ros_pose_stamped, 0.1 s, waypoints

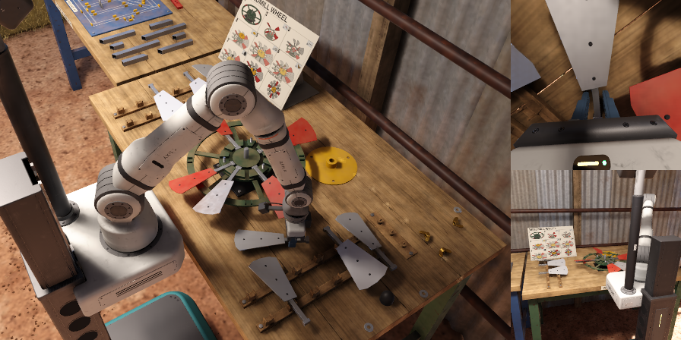R 458 -191 14, 2 3 -100, 49 87 4, 24. Base. Camera -102 -830 1202, 38 57 -73, 84 -53 2
pose: {position: {x: 0.4585, y: -0.1906, z: 0.0141}, orientation: {x: 0.255, y: 0.967, z: 0.020, w: 0.006}}
gripper: {position: 0.0244}
base: {forward: 0.0000, left: 0.0000, turn_left: 0.000}

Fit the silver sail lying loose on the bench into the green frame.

pose: {position: {x: 0.4587, y: -0.1905, z: 0.0137}, orientation: {x: 0.255, y: 0.967, z: 0.023, w: 0.008}}
gripper: {position: 0.0004}
base: {forward: 0.0000, left: 0.0000, turn_left: -0.001}
